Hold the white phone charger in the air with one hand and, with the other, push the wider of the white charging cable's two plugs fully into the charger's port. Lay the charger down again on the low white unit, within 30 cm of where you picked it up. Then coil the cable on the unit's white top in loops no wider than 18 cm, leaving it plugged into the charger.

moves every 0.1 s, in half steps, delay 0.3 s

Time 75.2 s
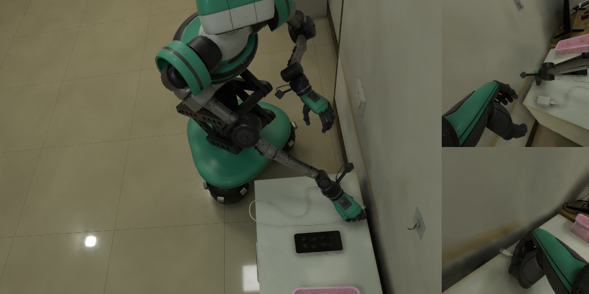C555 R565854393533594507548490413000t518538606i519552608m507543569r490540561l479540556e473764439 L535798459502597476426518564057t515490624i521417626m504417625r488416622l473415609e536777569

R472446503497494490500t501511494i503489492m500501498r500501498l500501498
R460432506494490483500t501512493i503488491m500501498
R452428507491486475500r499501499l500501499
R455432509489484469500m500501499l500501499
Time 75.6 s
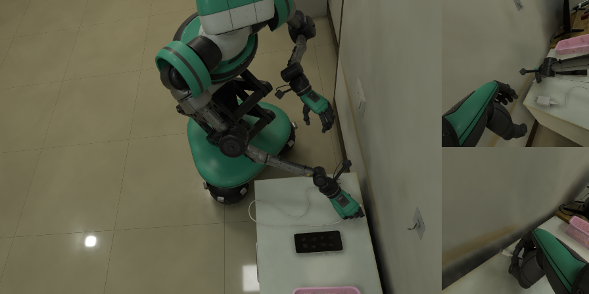C555 R563849393533594507548489413000t518538606i519551608m507543565r490540558l479540553e459773435 L535798459502597476426518565057t515490624i521417626m504417625r488416622l473415609e536777569

R455436509489482469500
R456432507489480469500r500502499
R456424505487480469500
R456420505485478471500
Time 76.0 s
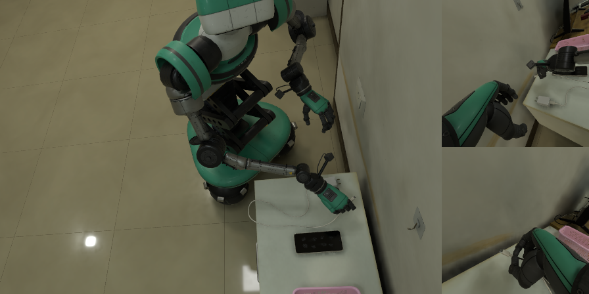C555 R554834394547588504553476419000t518538606i519551609m507545563r490542557l478542551e437779431 L535798459502597476426518565057t515490624i521417626m504417625r488416622l473415609e536777569

R458418506485476473500
R460416504485476473500
R460416504485474475500
R462416502484472478500
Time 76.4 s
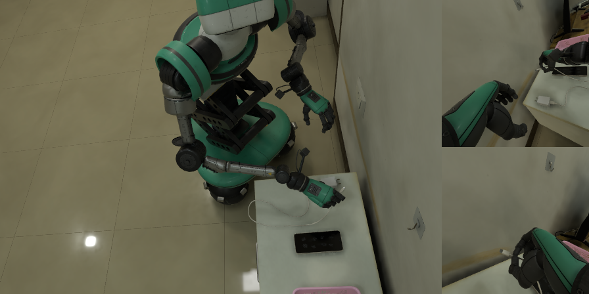C555 R546818396563577504557457430000t518538606i519551609m507545563r490543556l478542551e419778429 L535798459502597476426518565057t515490624i521417626m504417625r488416622l473415609e536777569

R464416502484472482500
R464418504482470486500
R466418504483470488500
R466420504483470488500
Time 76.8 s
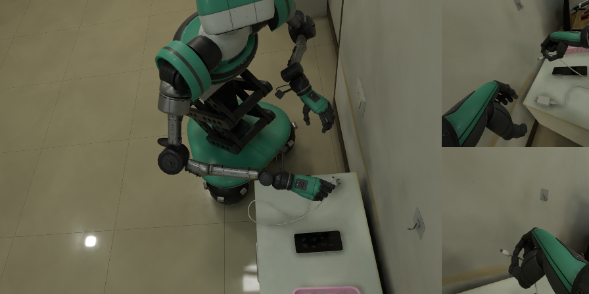C555 R538801397574566508560440446000t518538606i519551609m507545563r490543556l478542551e406772424 L535798459502597476426518564057t515490624i521417626m504417625r488416622l473415609e536777569

R468420503481470490500e472436463
R468420503479468492500e476432464
R470422503479468496500e480430466
R470420505479470496500e485430469
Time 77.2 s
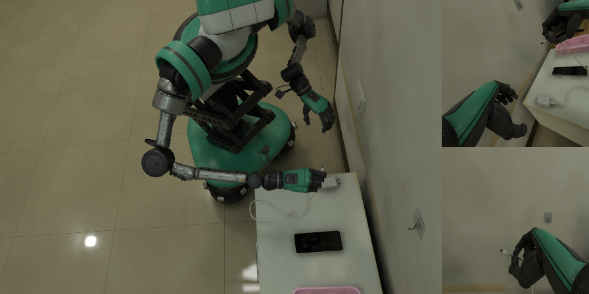C555 R531783398578561516562429468000t518538606i519551609m507545563r490543556l478542551e397759414 L535798459502597476426518564057t515490624i521417626m504417625r488416622l473415609e536777569

R472420505478470498500e487434475
R472420505478470500500e490438479
R472420505476472503500t501510495i503490493
R471420507476472503500t500509495i502491493
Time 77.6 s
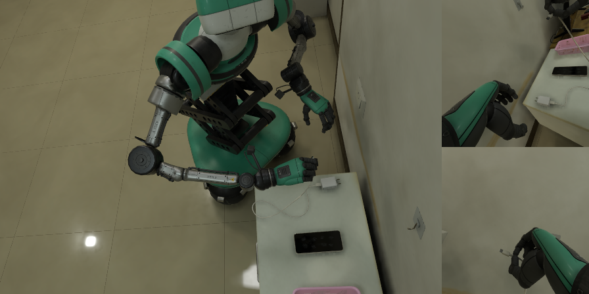C555 R524767399576561523564423493000t518538606i519551609m507545563r490543556l478542551e393744407 L535798459502597476426518564057t515490624i521417626m504417625r488416622l473415609e535777569

R471414509474472503500t500508496i502492494
R471412509474474503500t500505497i501494496
R471410509474476503500
R471408509472476505500
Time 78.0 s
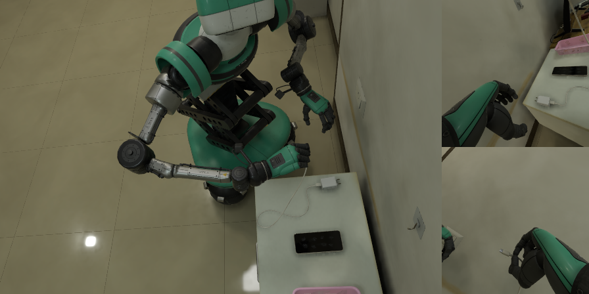C555 R519752400571566527564425516000t518538606i519551609m507545563r490543556l478542551e391732404 L535798459502597476426518564057t515490624i521417626m504417625r488416622l473415609e536777569

R469404511470476505500
R467400514470478503500
R467398515470482503500
R467396515470484503500
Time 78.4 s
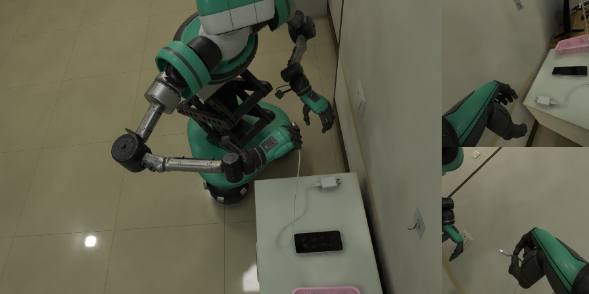C555 R513734402564572526560432541000t518538606i519551608m507545563r490543556l478542551e390725403 L535798459502597476426518564057t515490624i521417626m504417625r488416622l473415609e536777569

R467396515470486501500
R467396515472488499500
R467398515474490499500
R468396517474492499500
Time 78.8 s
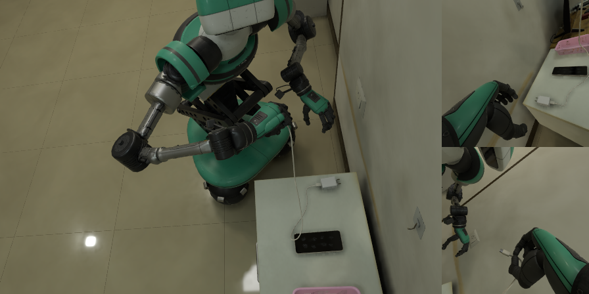C555 R505711405558580517554447566000t518538606i519551608m507545563r490543556l478542551e394720400 L535798459502597476426518564057t515490624i521417626m504417625r488416622l473415609e536777569

R468398517477494496500
R466398518479496494500
R466398518485496494500e530454495
R468398517487496491500
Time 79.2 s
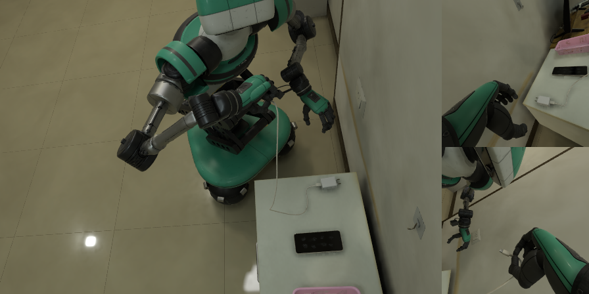C555 R498690408557582505548461579000t518538606i519551608m507545563r490543556l478542551e401715397 L535798459502597476426518564057t515490624i521417626m504417625r488416622l473415609e536777569

R471410515491498491500
R477428512493498493500t500506497i501493496
R485458506i501494496
R494484503
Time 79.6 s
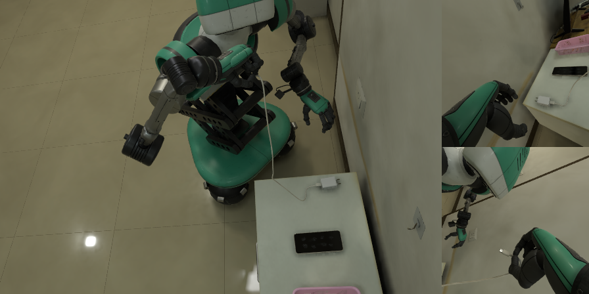C555 R491671411561580498545468584000t518538606i519551608m507545563r490543556l478542551e408705396 L535798459502597476426518564057t515490624i521417626m504417625r488416622l473415609e536777569

hold
R500500500500500498500
hold
hold
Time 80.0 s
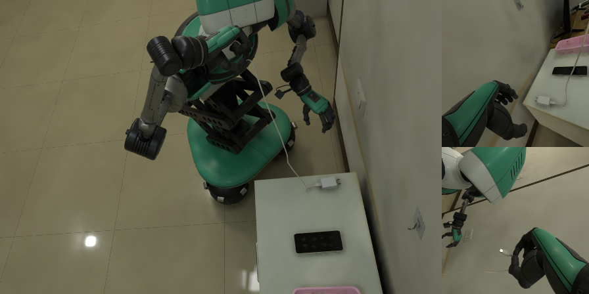C555 R487658413564577495542470586000t518538606i519551609m507545563r490543556l478542551e411700396 L535798459502597476426518564057t515490624i521417626m504417625r488416622l473415609e535777569

hold
hold
hold
hold
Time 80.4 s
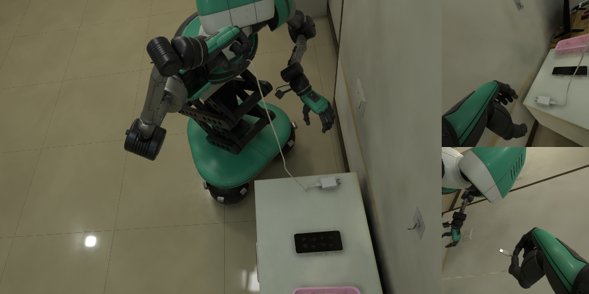C555 R487658413564576495542470586000t518538606i519551609m507545563r490543556l478542551e411701396 L535798459502597476426518564057t515490624i521417626m504417625r488416622l473415609e536777569

hold
hold
hold
hold
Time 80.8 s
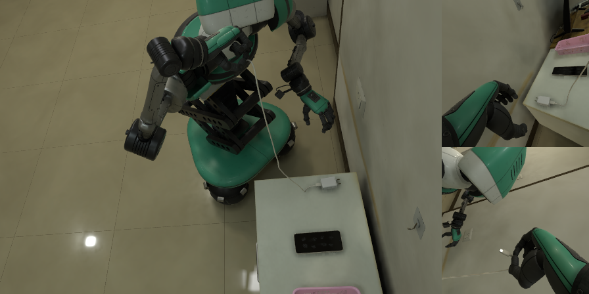C555 R487658413564576495542470586000t518538606i519551609m507545563r490543556l478542551e411701396 L535798459502597476426518564057t515490624i521417626m504417625r488416622l473415609e536777569

hold
hold
hold
hold
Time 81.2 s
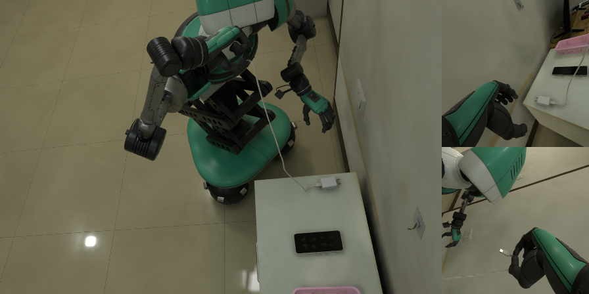C555 R487658413564576495542470586000t518538606i519551609m507545563r490543556l478542551e411701396 L535798459502597476426518564057t515490624i521417626m504417625r488416622l473415609e536777569

hold
hold
hold
hold
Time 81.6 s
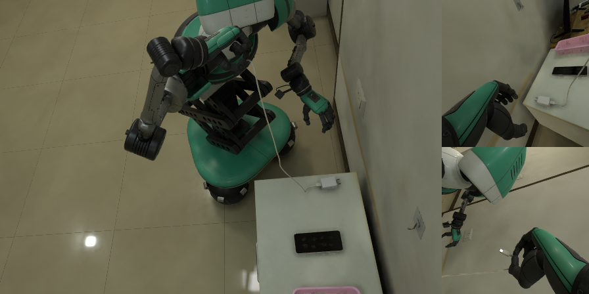C555 R487658413564576495542470586000t518538606i519551609m507545563r490543556l478542551e411701396 L535798459502597476426518564057t515490624i521417626m504417625r488416622l473415609e535777569

hold
hold
hold
hold
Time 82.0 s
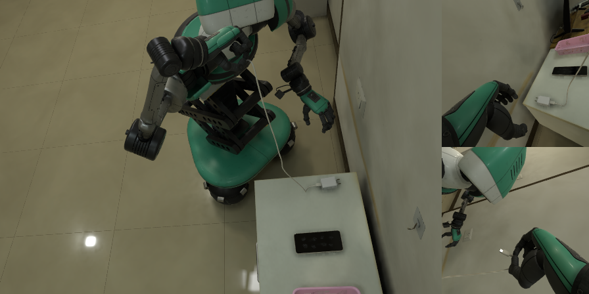C555 R487658413564576495542470586000t518538606i519551609m507545563r490543556l478542551e411701396 L535798459502597476426518564057t515490624i521417626m504417625r488416622l473415609e535777569

hold
hold
hold
hold
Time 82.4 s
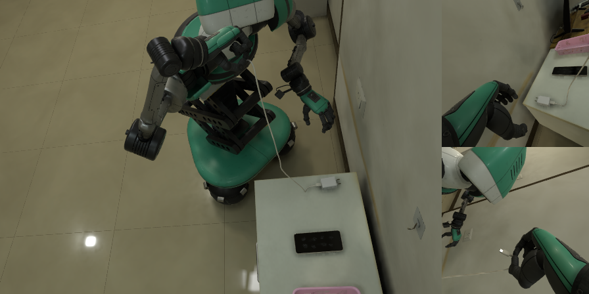C555 R487658413564576495542470586000t518538606i519551609m507545563r490543556l478542551e411701396 L535798459502597476426518564057t515490624i521417626m504417625r488416622l473415609e535777569

hold
hold
R474506499498498500500 L501504506
R443516498496496500500 L499508510
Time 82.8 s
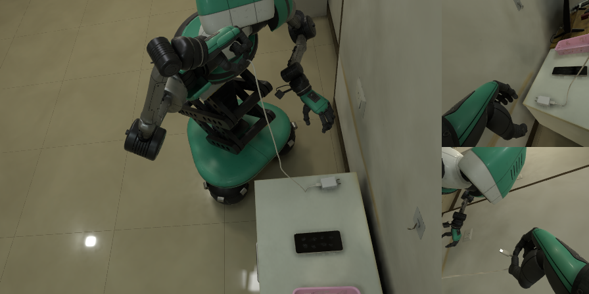C555 R487658413564576495542470586000t518538606i519551609m507545563r490543556l478542551e411701396 L535798459502597476426518564057t515490624i521417626m504417625r488416622l473415609e535777569

R417522497494494499500 L498510516
R403526496494494499500i501493496 L498510518
R401530492492492499500t501507496i502492495 L500512520
R410534483490490499500t501509496i502491494 L500514520
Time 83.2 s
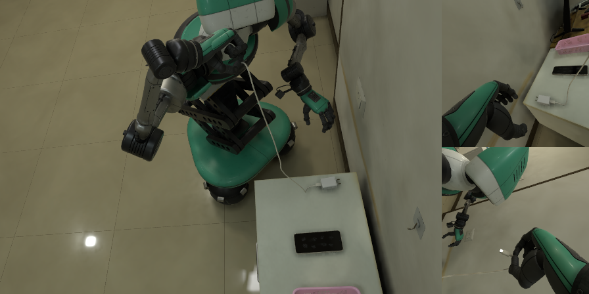C555 R484659413564576495541471586000t518538606i519551609m507545563r490543556l478542551e407702396 L536799460502597476426518565057t515490624i521417626m504417625r488416622l473415609e536776570

R455536456488486497500t500510495i502490493 L500516520
R505538431484484498500t501511494i503489492 L500516520
R544542419482482498500t501512493i503488491 L502514518
R562540423482482498500 L501512514
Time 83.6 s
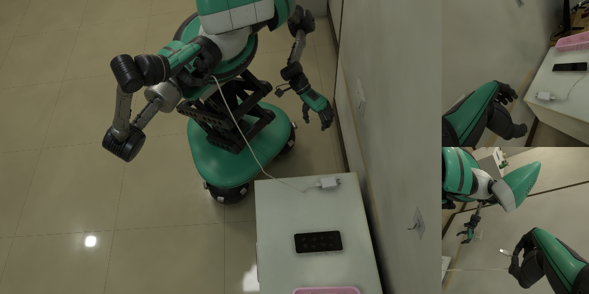C555 R463666411566574493536476590000t518538606i519551609m507545563r490543556l478542551e390708402 L535802464502597476426518565057t515490624i521417626m504417625r488416622l473415609e536774575

R571536434482484498500 L501508512
R579534445482484498500 L499506510
R588534459481484496500
R593534468481486496500 L500502502
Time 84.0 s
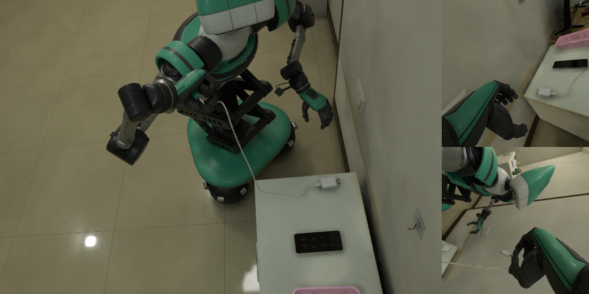C555 R468674396569572493524486596000t518538606i519551609m507545563r490543556l478542551e396710399 L536805468502597476426518564057t515490624i521417626m504417625r488416622l473415609e536771580

R596534478481486496500
R597532484483486496500
R600532495484488498500
R599532506486488497500
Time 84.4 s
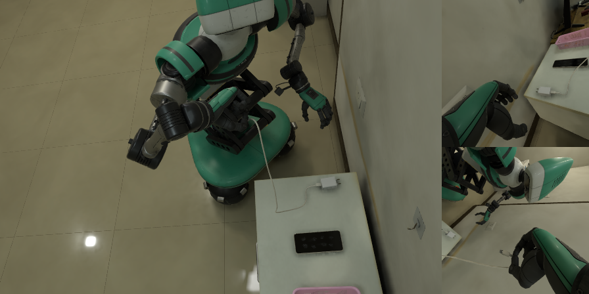C555 R486682386571570492512498599000t518538606i519551609m507545563r490543556l478542551e411711395 L536806469502597476426518565057t515490624i521417626m504417625r488416622l473415609e536770581

R598532512486488497500
R596534516484488498500
R595536524484486498500
R592538531484486498500
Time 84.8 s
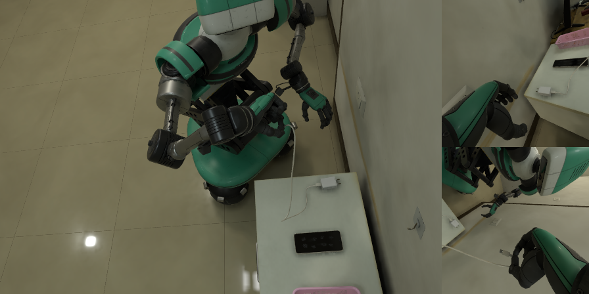C555 R504688384573568492504508600000t518538606i519551609m507545563r490543556l478542551e425711393 L536806469502597476426518565057t515490624i521417626m504417625r488416622l473415609e536770581

R588538537484486498500
R585540541484486500500
R580544550484486500500
R572548557482484500500
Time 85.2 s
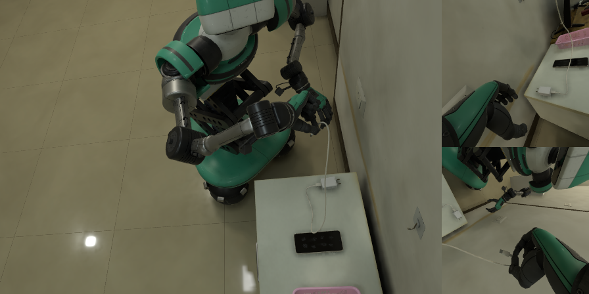C555 R525695388574566492494518598000t518538606i519551609m507545563r490543556l478542551e439711394 L536806469502597476426518565057t515490624i521417626m504417625r488416622l473415609e536770581

R563550564482482502500
R555554569480480502500t501511494i502489492
R544558572478478502500t501507497i502493495
R530560573478478502500t500506497
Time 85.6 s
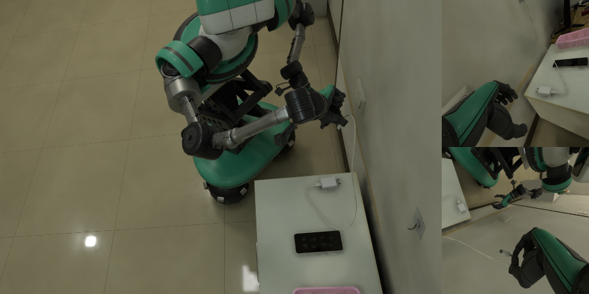C555 R544706399575565492482532593000t518538606i519551609m507545563r490543556l478542551e450712397 L536806469502597476426518565057t515490624i521417626m504417625r488416622l473415609e536770581

R513556569480478502500
R502550560482480504500t498504498i497496497m500500501
R498530536490488503500t500504498i497497498r500499501l501499501
R497510512496494500500t501505498i498496498m500499502
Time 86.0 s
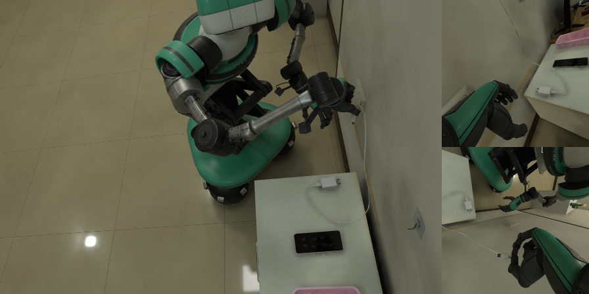C555 R553716411575566493470543585000t519539606i522551609m507545563r490543556l478542551e457715400 L536806469502597476426518565057t515490624i521417626m504417625r488416622l473415609e536770581

R498500500t502506497i501494497r500499501
Ri501495497r500500501l500500501
Rt502507496i501495496
Rt502508496i501494496m500500501
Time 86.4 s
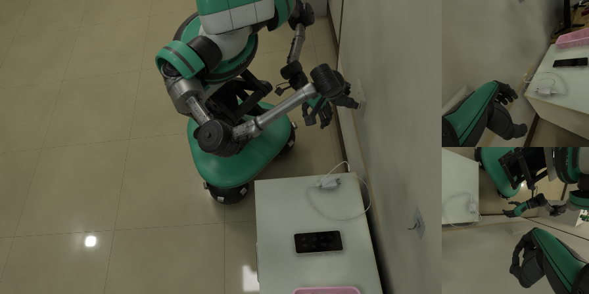C555 R554725421574567495460551576000t517539606i519550607m507545564r490542557l478541551e458717400 L536806469502597476426518565057t515490624i521417626m504417625r488416622l473415609e536770581

Rt502509495
Rt501503498i500498498m500501498r500501498l500501498
Rt501501499i499500499m500501499r500500499l500500499
Rt501500499m500500501r500499501l501500501
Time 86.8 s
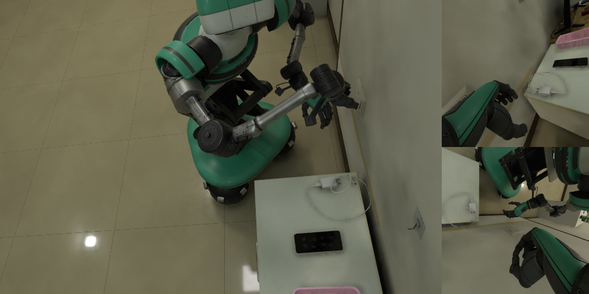C555 R554725421575566495459551576000t517540606i520550607m507544565r490542558l478541552e458717400 L536806469502597476426518565057t515490624i521417626m504417625r488416622l473415609e536770581

Rm500499503r500499503l501499503
hold
Ri500499500m500500502r500500502
hold
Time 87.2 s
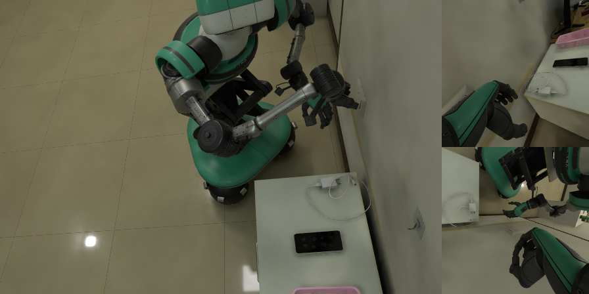C555 R554725421575566495459551576000t517540606i520551607m507545564r490543556l478542551e458717401 L536806469502597476426518565057t515490624i521417626m504417625r488416622l473415609e536770581

hold
Rl500500501
hold
hold
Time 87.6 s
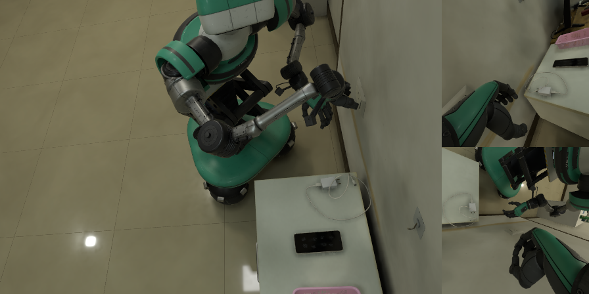C555 R554725421575566495459551576000t517539605i520551607m507544567r490542560l479541554e458717400 L536806469502597476426518565057t515490624i521417626m504417625r488416622l473415609e536770581

hold
hold
hold
hold
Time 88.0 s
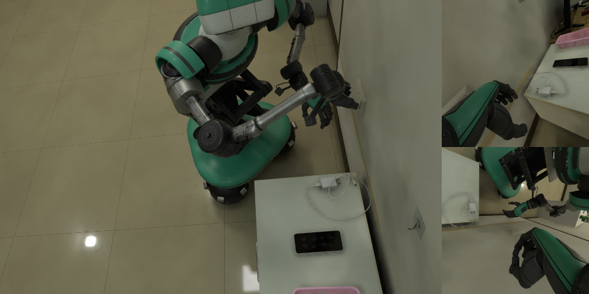C555 R554725421575566495459551576000t517539605i520551607m507544567r490542560l478541555e458717400 L536806469502597476426518565057t515490624i521417626m504417625r488416622l473415609e536770581

hold
hold
hold
hold
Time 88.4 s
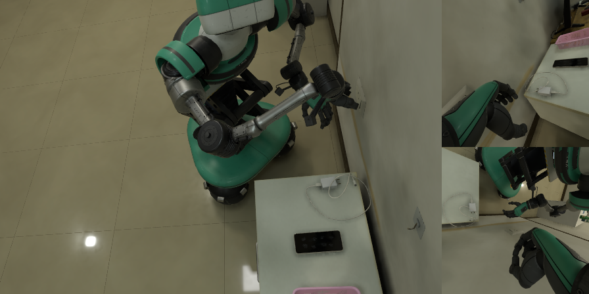C555 R554725421575566495459551576000t517539605i520551607m507544567r490542560l478541555e458717400 L536806469502597476426518565057t515490624i521417626m504417625r488416622l473415609e536770581

Rt500501500i500499500m500499501
Rt501496506i498508509m499498508
Rt500481517i498528519m498505532r500499501l501499501
Rt498461518i502547516m498530551r500498503l501499502
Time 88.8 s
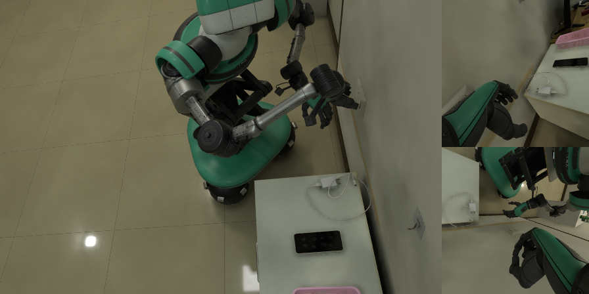C555 R554725421575566495459551576000t517539605i520551607m507544567r490542560l478541555e458717400 L536806469502597476426518565057t515490624i521417626m504417625r488416622l473415609e536770581

Rt497457511i504545507m499554547r500498504l501498503
Rt500470503i505527499m500556527
Rt500485499i503510498m503538507r500500502l500500502
Rt500493499i502503499m502517500r500500502
